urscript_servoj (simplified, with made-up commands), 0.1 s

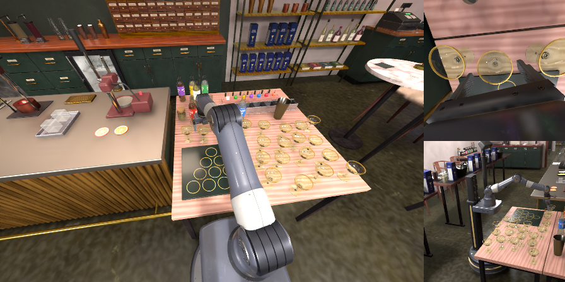R joints -9 69 36 1 67 -3, 727 114 125, 13 3 -99, 22 -98 0, 98. Torso joints 545. Base. Head -7 48. Camera 20 144 777, 66 -8 -74, -12 -99 0
servoj([-0.1648, 1.2053, 0.6355, 0.0107, 1.1641, -0.0572])
rq_move(28)
set_torso([0.545])
set_base([0.000, 0.000, 0.0000])
set_head([-0.1227, 0.8369])

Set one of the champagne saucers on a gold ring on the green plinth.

servoj([-0.1642, 1.2279, 0.6335, 0.0103, 1.1446, -0.0578])
rq_move(35)
